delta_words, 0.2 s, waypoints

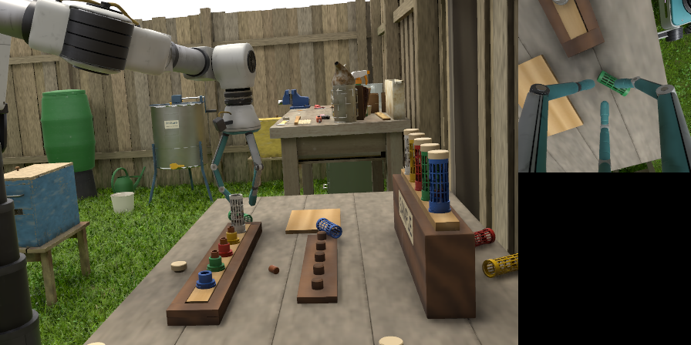R -46 263 1301, 0 100 0, -51 0 86, 38, tips 0 -25 200, 22 12 199, -22 13 200. Base. Camera 1119, -1 16 99, 100 7 0

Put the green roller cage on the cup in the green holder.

R down 2 near 1 open 1t500500500i500500500m500500500 B500500500
